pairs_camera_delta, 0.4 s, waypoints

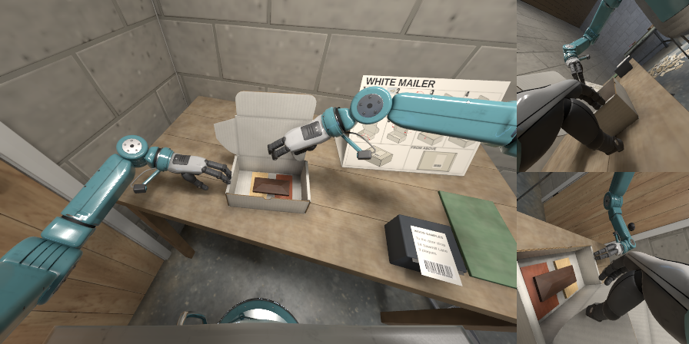R 79 -51 512, -22 25 94, -96 14 -26, 53, tips 14 13 125, 21 81 125, 5 81 125. L -129 34 552, 51 54 67, -86 29 42, 73, tips 15 -3 125, 21 -91 125, 4 -92 125. Base. Head 0 52. Camera 520, 0 -62 -78

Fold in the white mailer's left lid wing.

R: position x=+39 y=+22 z=-28 rotation rx=-0.3 ry=+1.8 rz=-2.0 grip=-21 thumb thumb_x=+2 thumb_y=+16 thumb_z=-2 index index_x=+0 index_y=-11 index_z=-1 middle middle_x=+0 middle_y=-6 middle_z=-1 | L: position x=-1 y=+8 z=+11 rotation rx=-1.0 ry=-2.2 rz=+1.5 grip=-15 thumb thumb_x=+0 thumb_y=+0 thumb_z=+0 index index_x=+0 index_y=+1 index_z=+0 middle middle_x=-1 middle_y=+19 middle_z=-1 | base forward=+0 left=+0 turn_left=+0.0 | head pan=+0.1 tilt=+0.0
